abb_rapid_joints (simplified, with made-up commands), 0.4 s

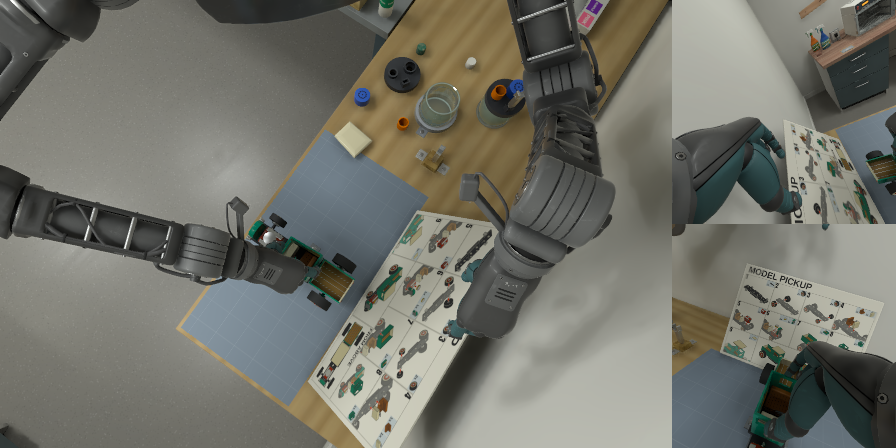R joints 68 65 -106 119 65 -24 27, 390 -141 163, -21 25 -94, 77 64 0, 43, tips 16 7 125, 15 87 126, 6 45 63, -10 43 56. L joints 44 17 -30 111 39 -99 12, 537 67 406, 0 0 -100, -82 57 0, 35, tips 15 -12 124, 15 -81 125, 7 -44 74, -10 -40 66. Torso joints 580. Base. Camera 492 -100 1040, -16 5 -99, 28 96 1
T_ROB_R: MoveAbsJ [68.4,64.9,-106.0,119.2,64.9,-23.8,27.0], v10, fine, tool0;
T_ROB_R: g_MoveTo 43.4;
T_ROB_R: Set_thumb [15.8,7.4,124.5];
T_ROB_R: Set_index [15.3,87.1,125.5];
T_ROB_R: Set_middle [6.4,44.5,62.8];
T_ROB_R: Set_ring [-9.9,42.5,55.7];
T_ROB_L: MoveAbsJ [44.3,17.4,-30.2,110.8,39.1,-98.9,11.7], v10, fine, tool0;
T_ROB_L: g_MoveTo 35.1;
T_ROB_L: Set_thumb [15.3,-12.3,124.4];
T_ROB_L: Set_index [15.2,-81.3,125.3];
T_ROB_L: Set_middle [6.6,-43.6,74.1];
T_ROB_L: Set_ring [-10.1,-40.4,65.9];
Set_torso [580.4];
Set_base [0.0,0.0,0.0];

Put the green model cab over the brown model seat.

T_ROB_R: MoveAbsJ [67.6,65.0,-106.2,118.9,64.2,-23.3,27.0], v20, fine, tool0;
T_ROB_R: g_MoveTo 27.9;
T_ROB_R: Set_thumb [17.8,36.5,120.5];
T_ROB_R: Set_index [16.7,58.6,122.5];
T_ROB_R: Set_middle [6.4,44.6,62.8];
T_ROB_R: Set_ring [-9.9,42.5,55.6];
T_ROB_L: MoveAbsJ [44.2,17.4,-30.2,110.9,39.1,-99.0,11.7], v10, fine, tool0;
T_ROB_L: g_MoveTo 35.6;
T_ROB_L: Set_thumb [15.0,-11.9,124.4];
T_ROB_L: Set_index [15.3,-81.1,125.3];
T_ROB_L: Set_middle [6.6,-43.9,73.3];
T_ROB_L: Set_ring [-10.1,-40.4,65.8];
Set_base [-0.1,0.0,0.0];
